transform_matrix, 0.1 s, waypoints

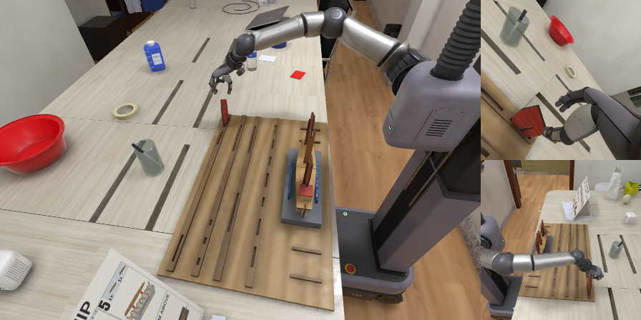R 686 -179 172, 0 0 -100, 100 -1 0, 40, tips 13 13 105, 20 66 105, 6 65 105, -8 34 55. Base. Camera 418 669 711, 17 -67 -73, -98 -19 -5
matrix: 0.006 1.000 -0.001 0.686 1.000 -0.006 -0.004 -0.179 -0.004 -0.001 -1.000 0.172; gripper: 0.040; thumb: 0.013 0.013 0.105; index: 0.020 0.066 0.105; middle: 0.006 0.065 0.105; ring: -0.008 0.034 0.055
base: 0.000 0.000 0.000

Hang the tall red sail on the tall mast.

matrix: 0.006 1.000 -0.001 0.684 1.000 -0.006 -0.003 -0.178 -0.003 -0.001 -1.000 0.152; gripper: 0.029; thumb: 0.013 0.019 0.105; index: 0.019 0.061 0.105; middle: 0.006 0.061 0.105
